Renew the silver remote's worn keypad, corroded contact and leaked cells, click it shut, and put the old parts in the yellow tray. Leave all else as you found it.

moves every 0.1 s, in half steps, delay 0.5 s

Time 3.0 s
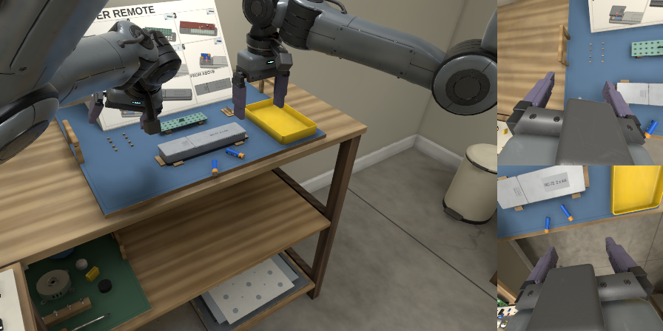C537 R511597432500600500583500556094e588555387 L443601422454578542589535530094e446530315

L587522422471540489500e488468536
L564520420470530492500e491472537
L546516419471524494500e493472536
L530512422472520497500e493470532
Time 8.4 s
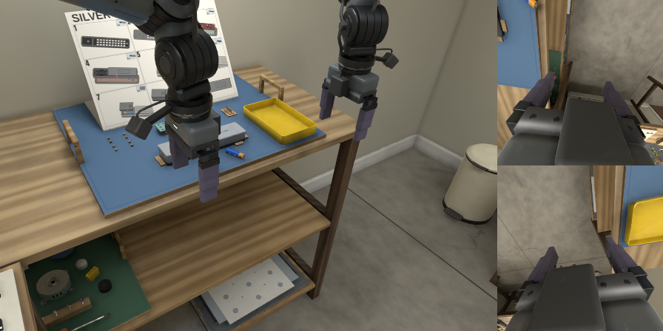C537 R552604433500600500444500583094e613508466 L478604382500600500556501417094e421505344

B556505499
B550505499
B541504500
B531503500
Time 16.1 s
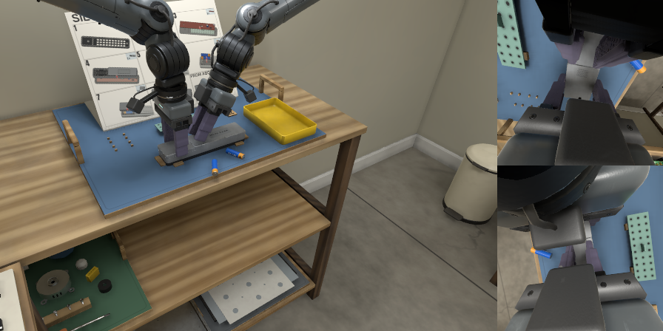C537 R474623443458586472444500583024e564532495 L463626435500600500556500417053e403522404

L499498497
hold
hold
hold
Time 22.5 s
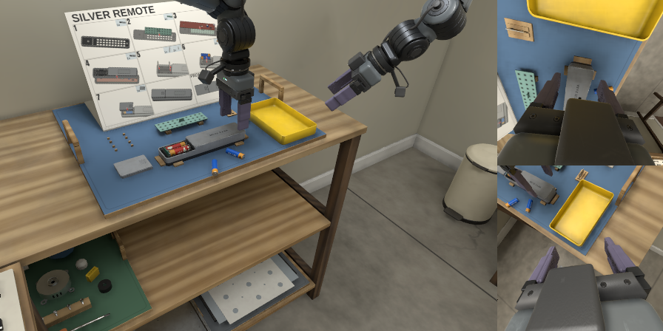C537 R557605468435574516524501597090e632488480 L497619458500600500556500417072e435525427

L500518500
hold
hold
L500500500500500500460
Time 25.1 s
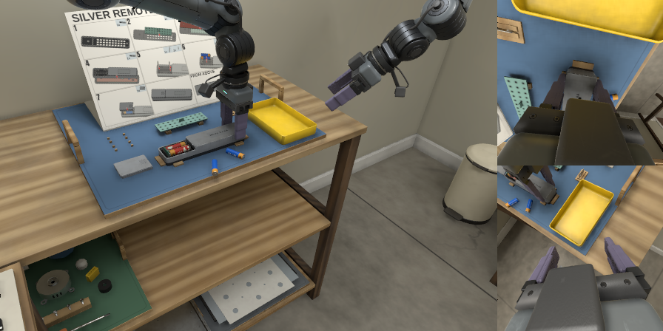C537 R557605468435574516524501597090e632488480 L496627458500600500556500417053e437533421

L552446562512486486500
L558448571514484483500
L561448575517484482500
L557448572517484482500
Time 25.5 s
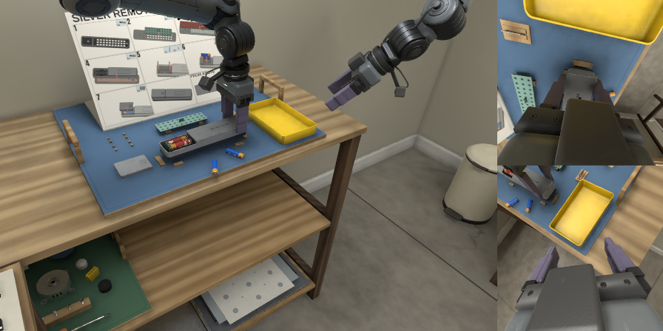C537 R557605468435574516524501597090e632489480 L497621459502600501557500418053e436533420

L552448566520484482500
L543450558520484482500
L534454550521482483500
L525458546523482484500
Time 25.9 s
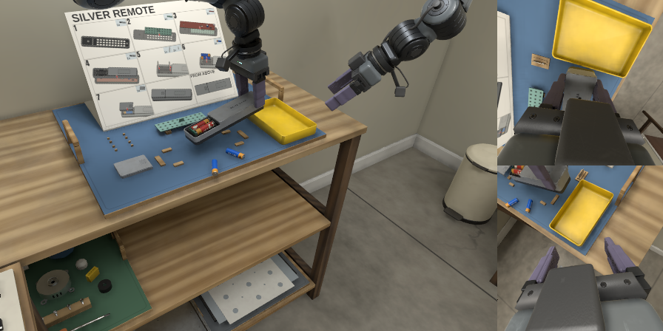C537 R557605468435574516524501597090e632489480 L511608475515598514567501426053e440531424

L516460537523482484500
L512460532523480484500
L511460529526480484500
L509462530526480484500
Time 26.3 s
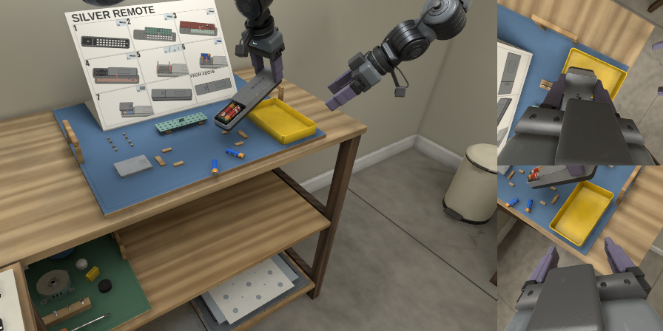C537 R557605468435574516524501597090e632489480 L521597489525591532576501435053e440530425

L506464526525480485500
L505466521526482486500
L501472513526482486500
L497478508527480489500
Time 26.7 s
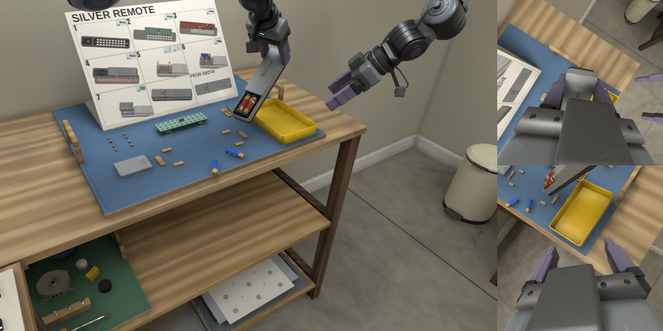C537 R557605468435574516524501597090e632489480 L524588497530580552585502448053e435532421

L497484501528480490500
L493486496528482490500
L491488492527482492500
L490490491529480493500
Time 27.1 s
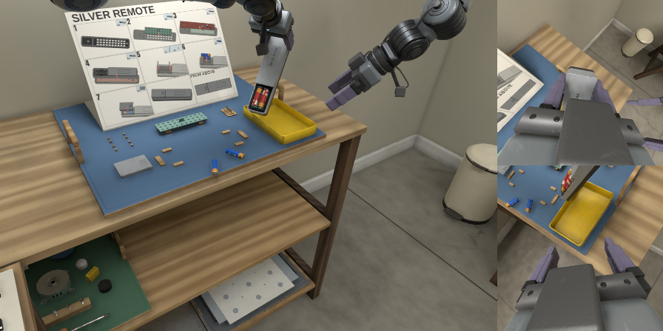C537 R557605468435574516524501597090e632488480 L525581502529564571592501461053e431531420

L492496483530480491500
L491502474532482492500e566520506
L491506467533484494500e570544482
L494508459532486495500e565566454
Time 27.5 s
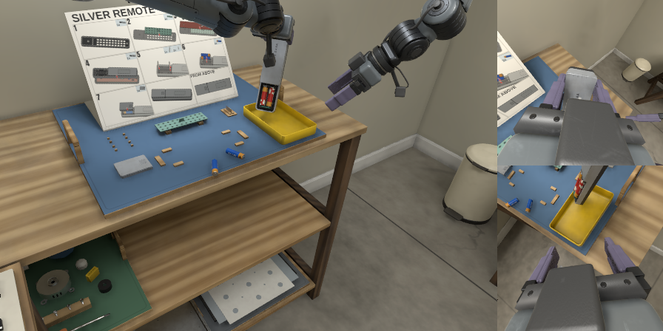C537 R557605468435574516524501597090e632489480 L524578501522545586597501475053e432527424

L499506456532488495500e550588415
L498506453529488496500e539594389
L495506461524490497500e529570404
L495504472517494500500e520540434
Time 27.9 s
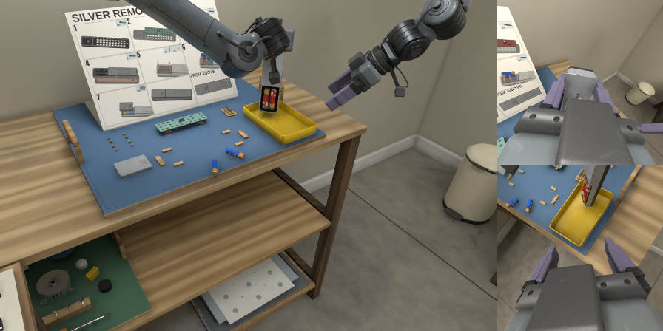C537 R557605468435574516524501597090e632488480 L522578495512522597599501487053e445531426

L497500486e511518466
L501500496503500499500
hold
hold
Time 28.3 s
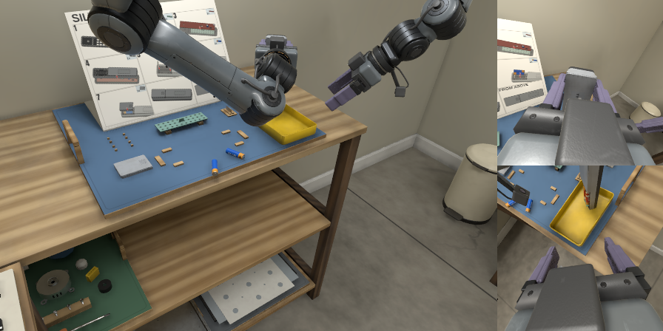C537 R557605467435574515524501597090e632489480 L521580486504501600600500496053e454548406

L500500500
hold
hold
hold
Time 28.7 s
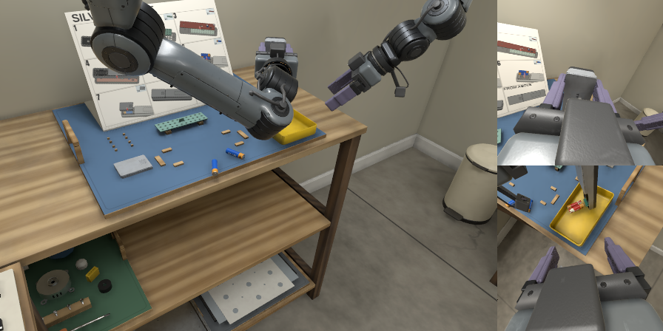C537 R557605468435574516524501597090e632489480 L521580484503497600600500497053e456550402

hold
hold
hold
hold
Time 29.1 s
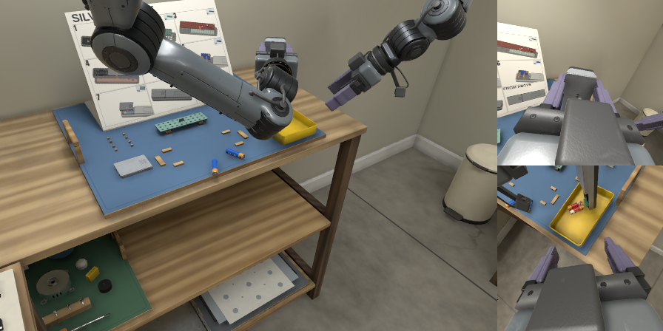C537 R557605468435574516524501597090e632489480 L521580484503497600600500497053e456550402

L501498503
L500492510494504501500e480498501
L499486519486508503500e460496502
L498478528477510502500e444488508
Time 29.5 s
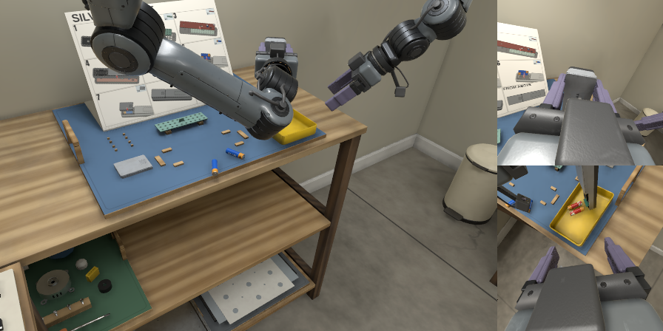C537 R557605468435574516524501597090e632488480 L521580484503497600600500497053e456550402

L501472534473514501500e436482512
L499476533472518505500e432474519
L495484525474520506500
L494490520474520506500
L493496517473520508500
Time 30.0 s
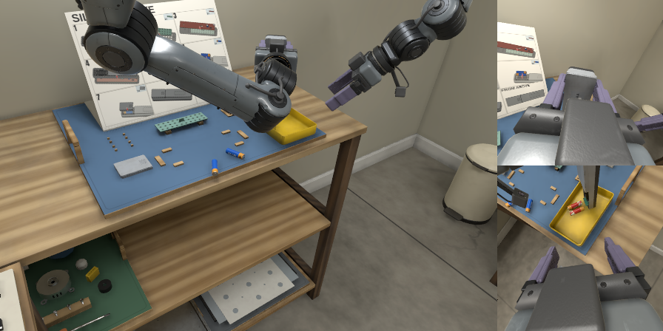C537 R557605468435574516524501597090e632489480 L521578487507505600600501493053e448549403

L493498517473522508500
L491500513473522508500
L488504507473520511500
L487508501477522513500e472480503
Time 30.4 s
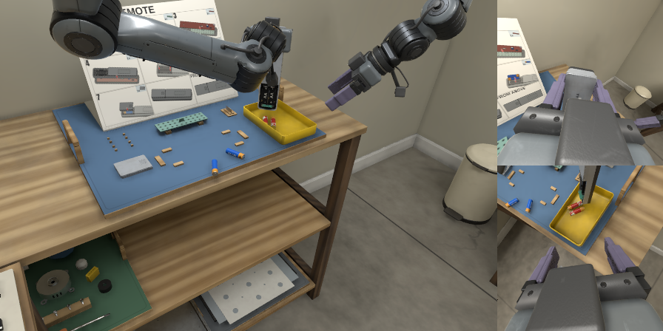C537 R557605468435574516524501597090e632488480 L520574494519526595598501480053e433543407

L485512494478522514500e478482504
L480516487479522517500e485486504
L482520480480524518500e488486507
R498500499502500501500 L480524477480524518500e492484512
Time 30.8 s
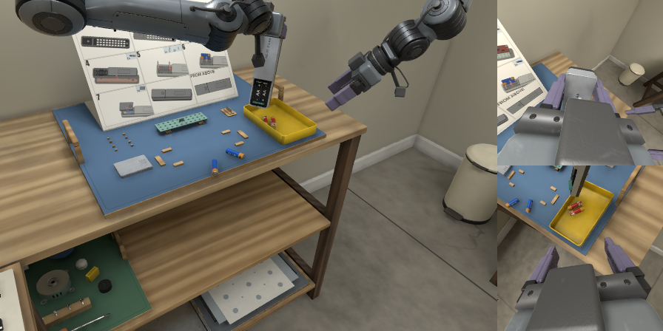C537 R557605468435574516524501597090e632489480 L519573497531546583593501464053e423536408

R488498499501496506500 L477526477482524519500
R476494496502490511500 L478524475482524519500
R463490494502486518500 L478522475481524521500
R454488493502482523500 L478522475481524521500
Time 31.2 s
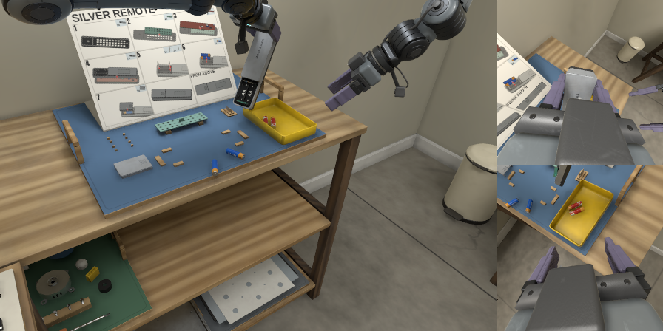C537 R557605468435574516524501597090e632488480 L515576495537563568586505449053e419533409

R450488492502480526500 L478524475482524519500
R447486493504480527500 L477524477482522519500
R443488498502478526500 L475520476481524521500
R438490506499478526495 L475520476481524521500
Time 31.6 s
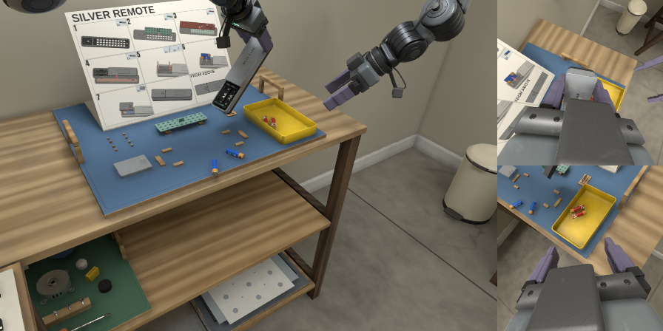C537 R553604467430570513519501598090e631491481 L510581490538576552574509433053e418529413

R431490516499478526500 L474520478482522519500
R425490522498478525489e465538523 L475520476482522519500
R421492531496478524500e458542527 L477518477482522519500e517462538
R417494538496478524488e452546525 L476516479483522518500e515452542
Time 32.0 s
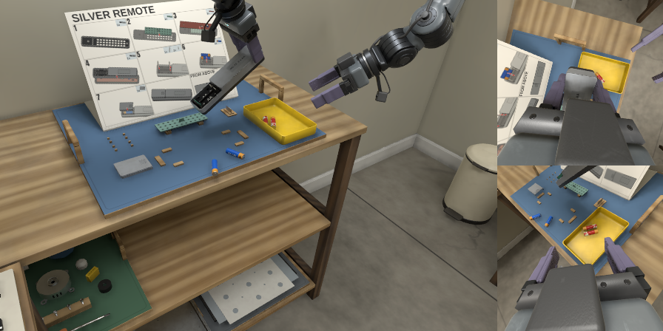C537 R542602465416555503504501600090e629496482 L505586484533588534560509420053e420524419

R417494538496478524500e447546525 L480512484488516514500e513462531
R424496533495480521500 L486508488492510509500e513476521
R443496527497486515500 L494504494494506506500e508486513
R462498520499490509500 L498500499
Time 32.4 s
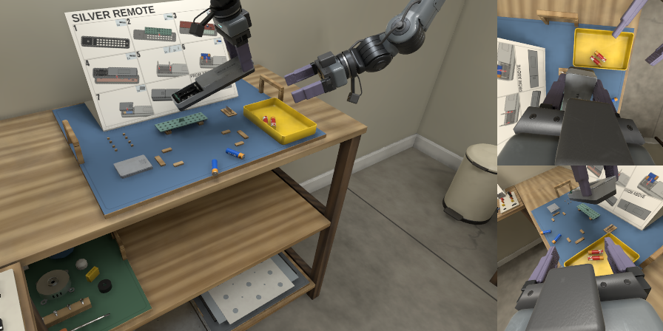C537 R526600469408537487486501599079e622505486 L500591479525596516543504410053e423518426

R483500510499494504500
hold
R501500498
hold
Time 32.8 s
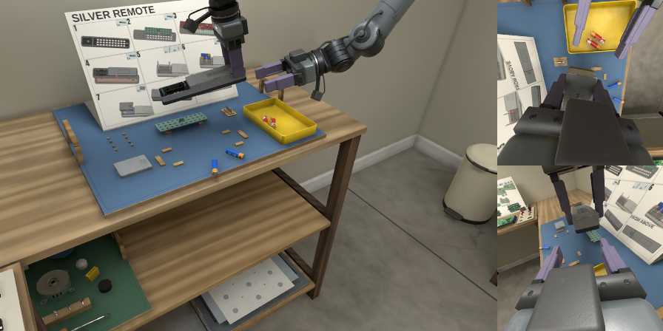C537 R509599477406520471471500596074e610514491 L496593476517598506533500406053e425512431

hold
hold
hold
R501500498
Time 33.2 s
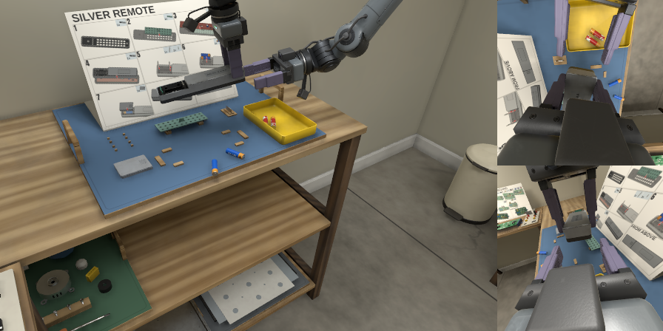C537 R505598479407517468467500594074e608516492 L496593476517598505533500405053e425512431

hold
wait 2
R480504494
R457508485
R440510481
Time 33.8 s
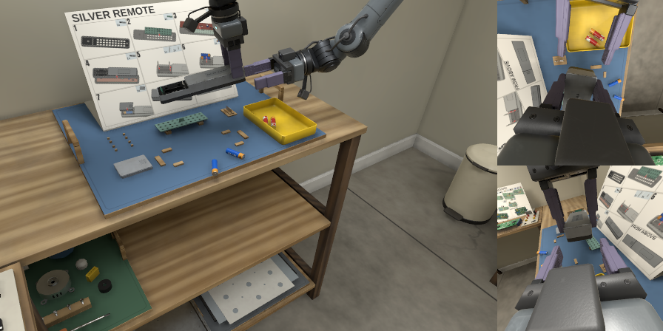C537 R506598479407518468467500594074e609516492 L496593476517598505533500405053e425512431

R440512481
R451510484
R463506487
R482504495
R494500498
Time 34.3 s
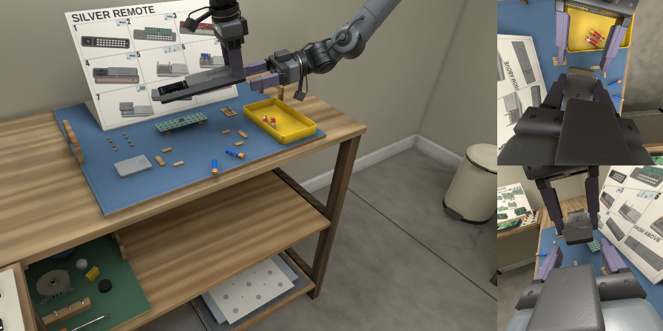C537 R499599477407517468467500594074e604520492 L496593476517598505533500405053e425512431

hold
R502500501500500500460
R500500500500500500460
R500500500500500500460
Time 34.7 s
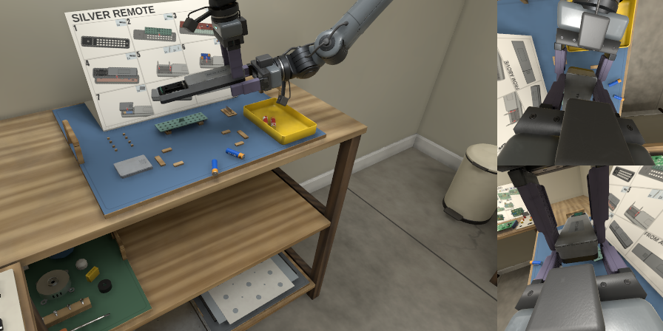C537 R489601473407517468467500594074e599524492 L496593476517598505533500405053e425512431

R500500500500500500460
R500500500500500500460
R500500500500500500490
R500500500500500500490
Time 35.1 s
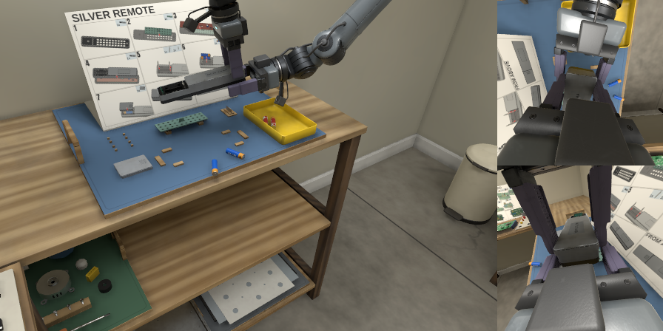C537 R489601473407517468467500594074e599524492 L496593476517598505533500405053e425512431

R500500500500500500490
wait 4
L498492499
L498486499e496482507
L497480501e493472510
L497476501e493472510
R506510502499502497500 L498472499500500500500e492472509
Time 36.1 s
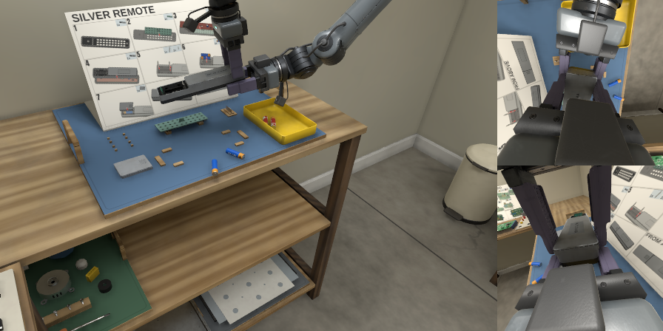C537 R489601473407517468467500594057e599524492 L496593476517598505533500405053e425512431

R502504501 L497476498e490472508
L494484498e493476507
L496486499e494478506
L498492499
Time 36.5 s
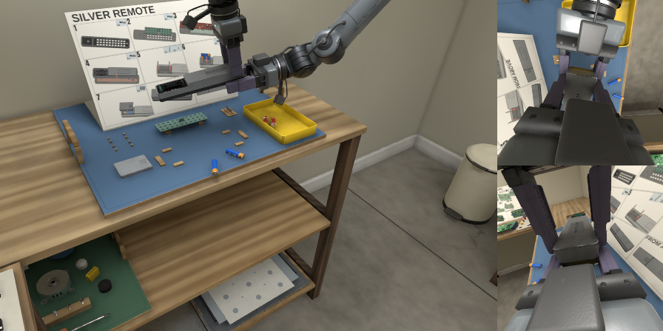C537 R489601473407518468467500594057e599523492 L495591476516598506533500405053e424508433

hold
hold
hold
L510498482499498502500e504492505
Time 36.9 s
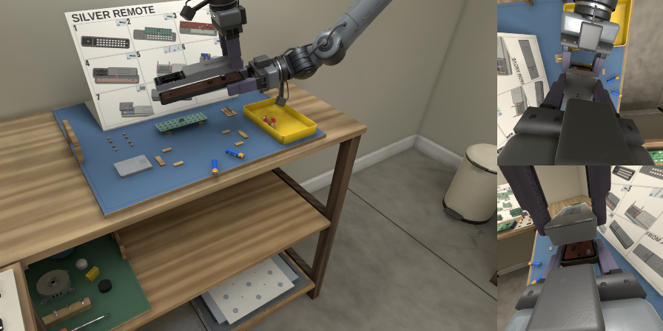C537 R489602474407518468468500595057e599524492 L495586475516598506533500406053e422502434

L522498460499494502500e504484508
L533500440499490504500e510476514
L535500427498488506500e518478517
L529506421497488505500e518498510
L520514424497488505500e514500507
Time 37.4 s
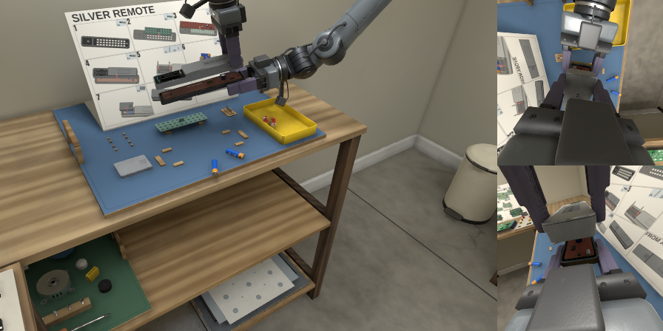C537 R489602474407518468468500595057e599524492 L495586475516599505533500406053e423501435

L502526429497490505500e507498504
L484536434498492506500e493508496
L465546440497492505500e481524482
L453554444497494505500e469530474
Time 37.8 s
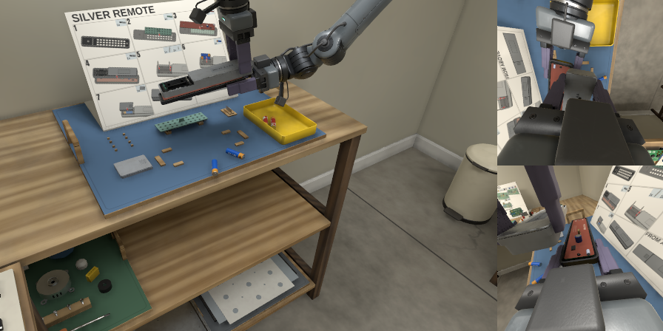C537 R489601473407518468468500595057e599524492 L502586461513599506540500408053e426498437

L444560447497494505500e461542461
L442560446496494507500e458546455
L442560446496494507500e461536457
L443560449497494505500e465528459
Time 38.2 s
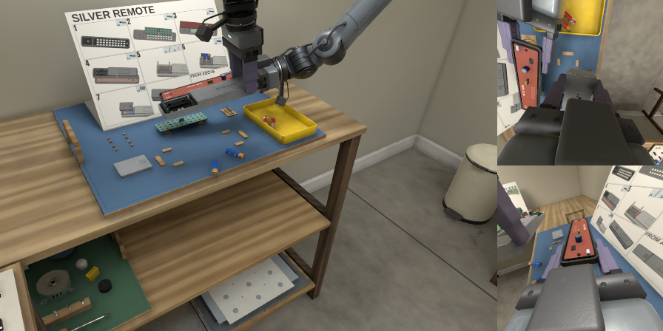C537 R489601474407518468468500595057e599524492 L501593445509599505547500412053e425500436

L443560449497494505500e463524458
L444560450498494506500e469524457
L454558457499496504500e473528455
L466552468498498503500e477538448
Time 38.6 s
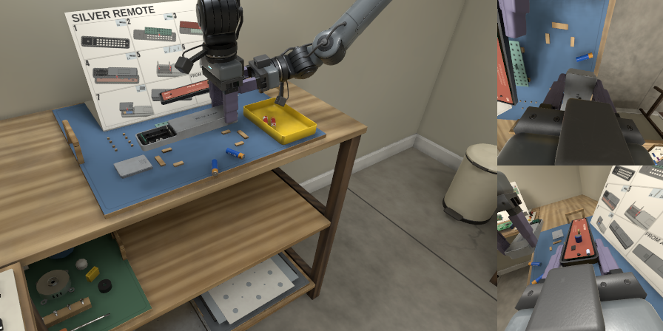C537 R489601474407518468468500595057e599524492 L489606433505600502551500414053e416509427

L482544483
L495534497500498500517
L499518502
hold
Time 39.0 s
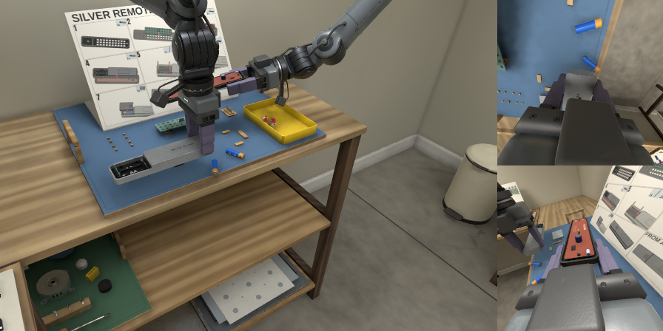C537 R489601474407518468468500595057e599524492 L476620422501600501555500417053e409515417

L500500500
hold
hold
hold
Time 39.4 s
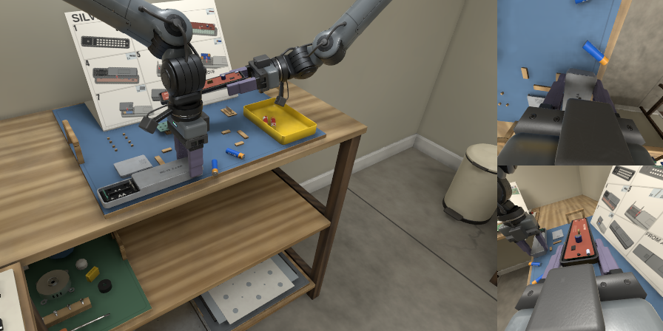C537 R489601474407518468468500595057e599524492 L473629419500600500556500417053e408520412

hold
L500478500
L500454500
L499430502
L502414501e488460521
L501408503e491452528
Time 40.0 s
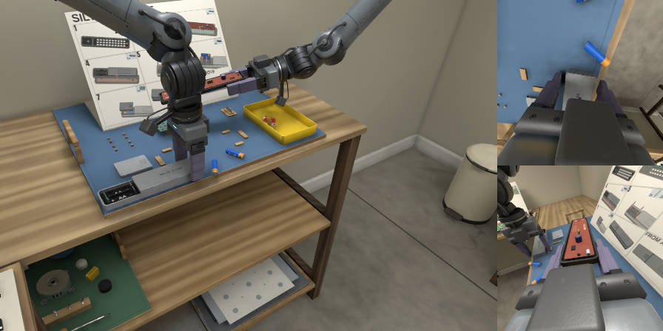C537 R489602473407518468468500595057e599524492 L473629419500600500556500417070e408520412

L500408507500502500500
L500418517501504498500
L501434534501508496500
L502454554502512494500
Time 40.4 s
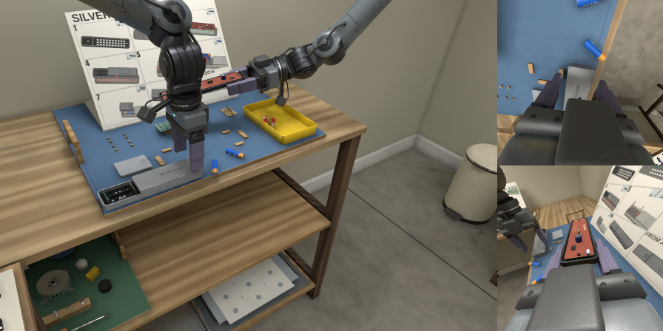C537 R489601473407518468468500595057e599524492 L473617419500600500556500417070e405514414

L502470572504516491500
L502482586506518487500
L503492596506520487500e492478502
L502496600506520487500e502482508
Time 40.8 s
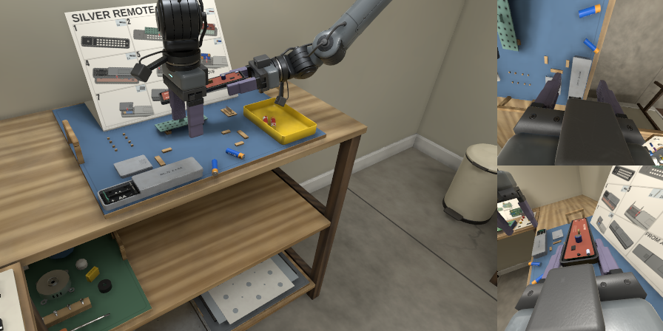C537 R489601474407518468468500595057e599524492 L473598422502600501554500416070e402503418

L503496599506518487503e508488513
L502498593506512492500
L501498588
R500498500 L500498568501502498500
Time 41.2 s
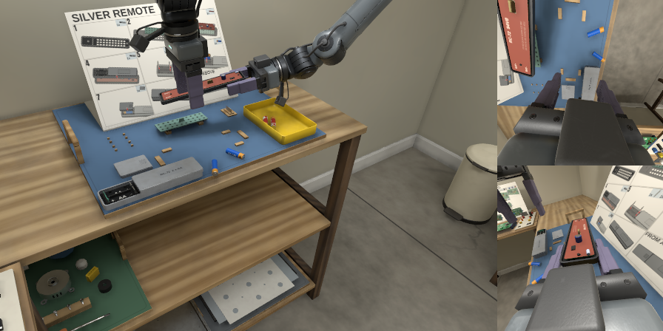C537 R489602473407518468468500595057e599524492 L474592439510599504543499410070e400498418

L499500545
L498500521
L501500506
hold
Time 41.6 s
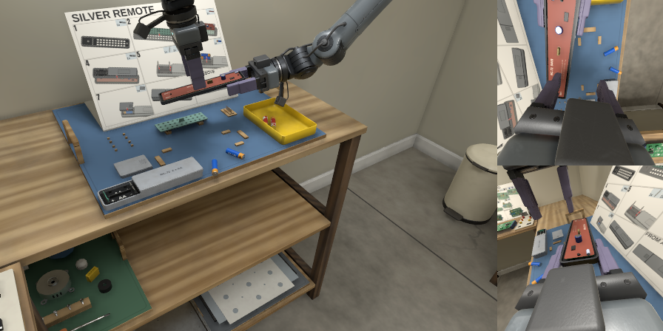C537 R489602473407518468468500595057e599524492 L474591460517598506533500405070e404496423

hold
hold
L504524501
L508546503
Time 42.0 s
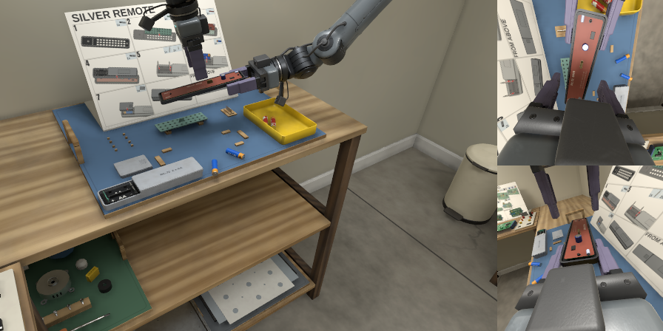C537 R489601473407518468468500595057e599524492 L474591469518598506532500405073e406495425

L509550501
L506540502
L503522502
hold
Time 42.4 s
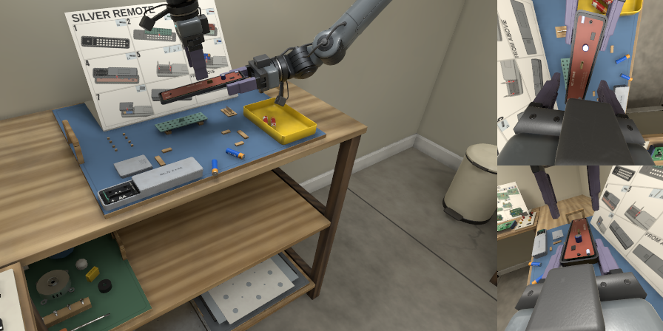C537 R489601473407518468468500595057e599524492 L474592469518598506532500405073e407497425

hold
R500500500 L500500500500500500460
L500500500500500500460
L500500500500500500460
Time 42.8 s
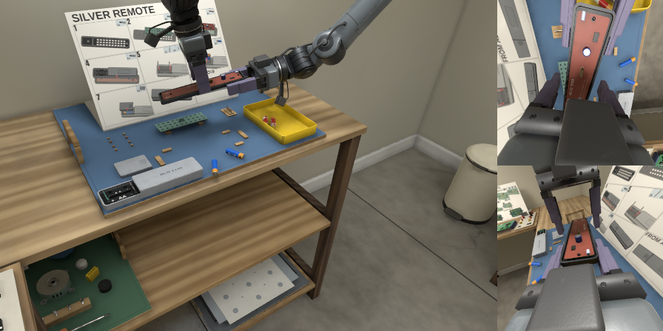C537 R489601473407518468468500595057e599524492 L476602469518598506532500405073e410502426

hold
hold
L500500500500500500460
L500500500500500500490
L500500500500500500490
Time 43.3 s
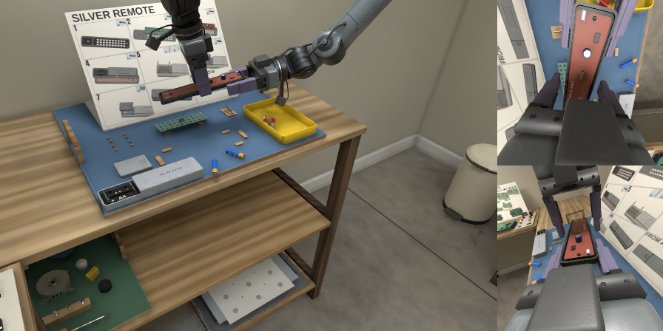C537 R489601473407518468468500595057e599524492 L476602469518598506532500405072e410502426

L500500500500500500490
hold
hold
hold
hold
R500500500500500500513
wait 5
R512498503
